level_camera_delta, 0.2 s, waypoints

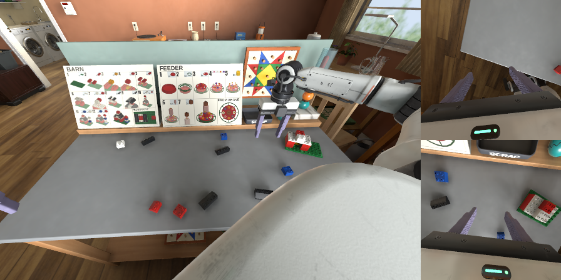R 250 419 477, 1 100 0, 100 -1 1, 82. L -520 349 109, 0 100 0, 86 0 51, 106. Base. Head -37 44. Camera 514, 0 69 72, 100 0 0

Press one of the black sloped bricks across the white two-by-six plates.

R380519494500470501499 L500500500500501500500 B500500500 E501500
